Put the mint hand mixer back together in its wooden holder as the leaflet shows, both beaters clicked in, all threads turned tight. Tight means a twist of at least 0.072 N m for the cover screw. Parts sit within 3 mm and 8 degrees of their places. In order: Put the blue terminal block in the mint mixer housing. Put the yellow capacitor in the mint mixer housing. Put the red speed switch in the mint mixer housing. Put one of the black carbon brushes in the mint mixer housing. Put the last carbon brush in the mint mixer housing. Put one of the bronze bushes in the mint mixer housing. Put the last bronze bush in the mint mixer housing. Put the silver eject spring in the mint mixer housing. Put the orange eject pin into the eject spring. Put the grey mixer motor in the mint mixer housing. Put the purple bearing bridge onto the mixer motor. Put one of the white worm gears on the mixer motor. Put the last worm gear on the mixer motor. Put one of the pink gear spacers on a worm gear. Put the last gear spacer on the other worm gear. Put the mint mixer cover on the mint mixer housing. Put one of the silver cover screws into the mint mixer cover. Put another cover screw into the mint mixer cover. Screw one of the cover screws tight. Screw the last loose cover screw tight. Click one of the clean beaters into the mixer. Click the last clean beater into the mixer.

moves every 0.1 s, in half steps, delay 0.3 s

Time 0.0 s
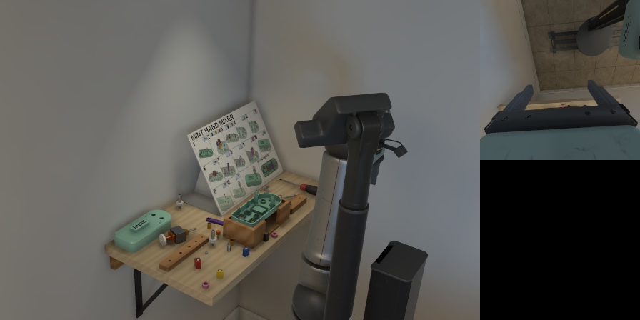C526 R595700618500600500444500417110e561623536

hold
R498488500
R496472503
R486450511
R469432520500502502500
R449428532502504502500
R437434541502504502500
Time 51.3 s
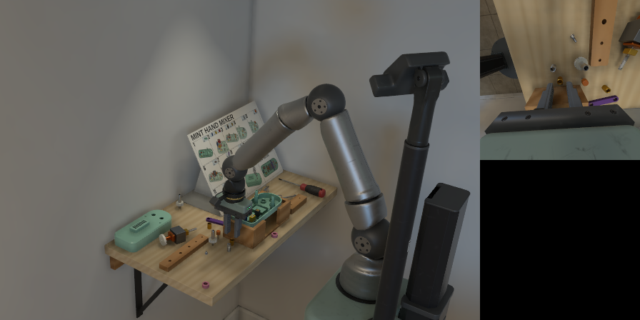C526 R504758644500600500417500556026e561635617

R500514500
hold
hold
R500498500500500500474
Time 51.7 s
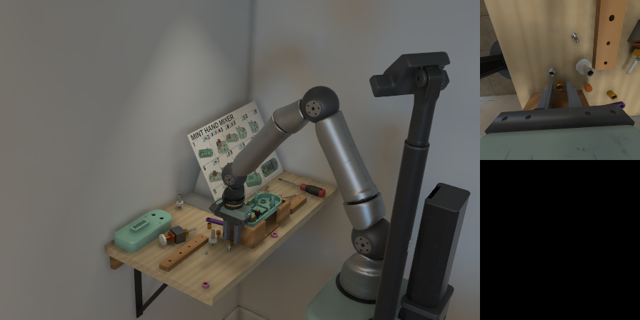C526 R504764644500600499417500556026e558637619

hold
hold
hold
hold
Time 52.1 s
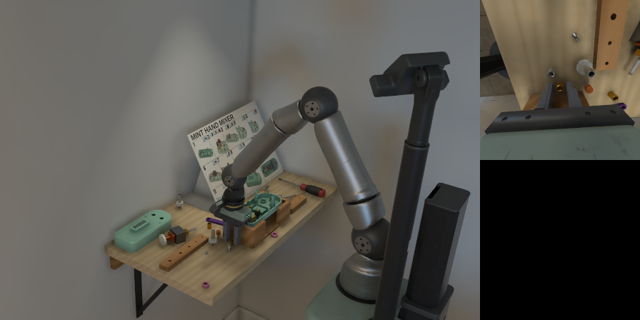C526 R504764644500600499417500556013e558637619

hold
R500482500
R500460500
R502434502500498500500
R505416505500496500500
R510404510500492500500
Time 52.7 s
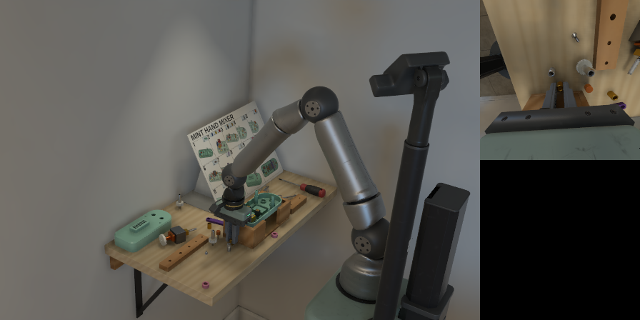C526 R504761644500600499417500556012e560635618

R518398519500484500500
R528402531500474498500
R539410543500466498500
R550428558500454500500
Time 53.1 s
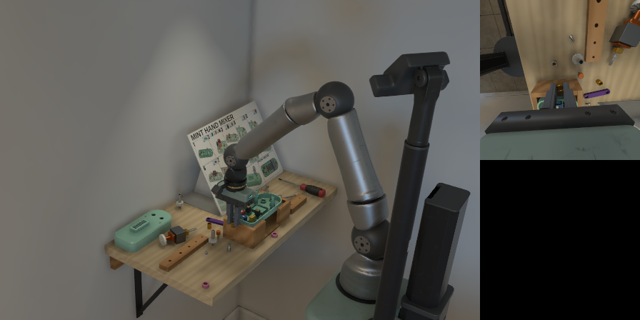C526 R505742646499600500414499551012e571629610

R560446568500446500500
R568472577500440500500
R568498581500436500500
R568526577500436498500
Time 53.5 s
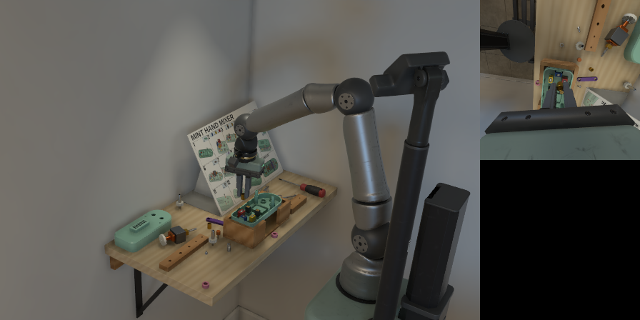C526 R515724656499600500403499524012e580626607

R563548572502442500500e507512546
R550570558502454500500e504516552
R536582540502466500500
R518572521502480500500
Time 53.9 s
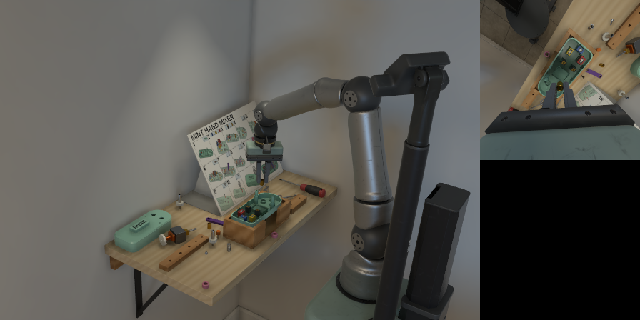C526 R530726673500600499403500477012e583627614

R508552509500492500500
R503526504
hold
hold
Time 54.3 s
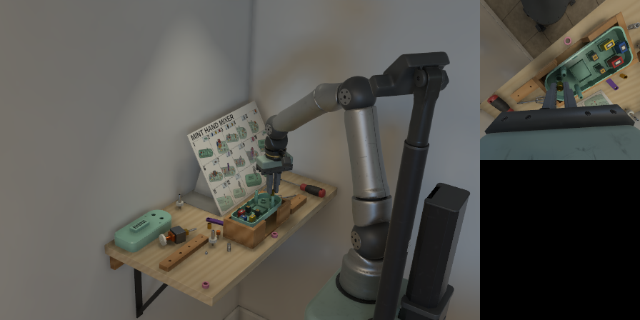C526 R537742681500600500410500457012e582631623

hold
R500510500
R500520498502500500500
R500520500
